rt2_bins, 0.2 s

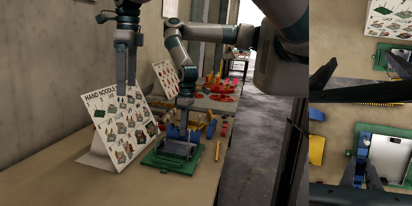R 417 12 66, 0 0 -100, 25 97 -1, 22. L 604 330 322, 0 0 -100, 0 -100 0, 128. Base. Camera 436 1061 483, 11 -96 -27, -99 -12 5

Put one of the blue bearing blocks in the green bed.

0 128 128 125 128 128 128 255 128 128 128 128 128 128 0 128 128 128
